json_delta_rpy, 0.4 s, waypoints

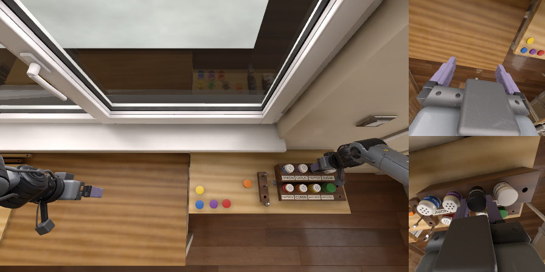R 388 -549 126, -1 -1 -100, 0 -100 1, 42. L 253 388 386, 0 0 -100, 0 -100 0, 94. Base. Head 0 69. Camera 216 0 986, 36 0 -93, 0 -100 0

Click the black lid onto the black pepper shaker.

{"right": {"position": {"x": 0.0, "y": -0.3, "z": 7.5}, "rotation": {"roll": 0.5, "pitch": 0.0, "yaw": 0.0}, "grip": 0.31}, "left": {"position": {"x": 0.3, "y": -0.2, "z": 0.1}}, "base": {"forward": -0.1, "left": 0.1, "turn_left": 0.0}}
